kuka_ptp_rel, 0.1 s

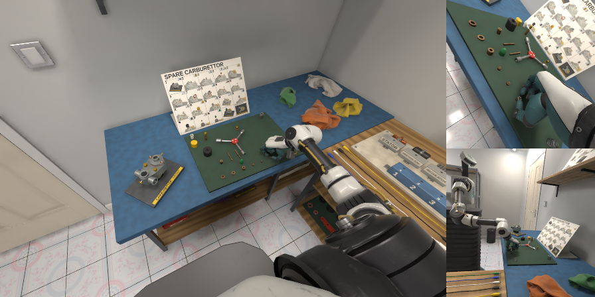R joints 7 45 81 68 -60 -42, 447 -465 14, 0 0 -100, 87 49 0, 6, tips 18 32 106, 18 62 108, 7 44 74, -10 40 66, -21 40 59. Torso joints 395. Base. Head -26 49. Camera 67 -40 694, 58 -28 -76, -43 -90 0

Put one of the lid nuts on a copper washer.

GRIP(5.8)
